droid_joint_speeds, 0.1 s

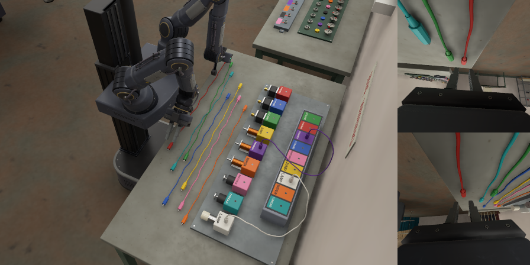R joints -20 51 4 134 -68 71 6, 273 -247 48, -1 -77 -64, 100 -1 0, 24. L joints -20 45 -21 140 -86 55 2, 279 347 48, 1 77 -64, -100 1 0, 24. Torso joints 518. Base. Camera 762 -991 1262, -26 54 -80, 90 43 0

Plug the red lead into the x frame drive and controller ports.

[0.07, 0.22, -0.13, -0.02, -0.23, -0.13, 0.17, 0.79, 0.13, 0.32, -0.03, -0.07, -0.26, -0.09, 0.32, 0.79, 0.001, 0.000, 0.000, 0.00]
